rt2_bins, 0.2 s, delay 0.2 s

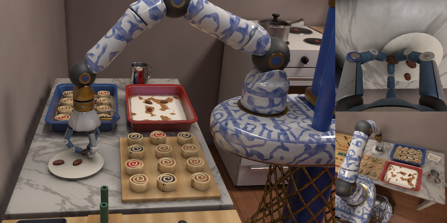R 615 43 15, 0 0 -100, 52 85 0, 20, tips 0 -19 132, 16 9 132, -15 8 132. Base. Camera 539 1087 631, -14 -90 -41, -99 14 5

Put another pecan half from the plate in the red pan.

0 110 109 155 128 128 128 246 128 128 128 128 128 128 128 128 128 128 128 128
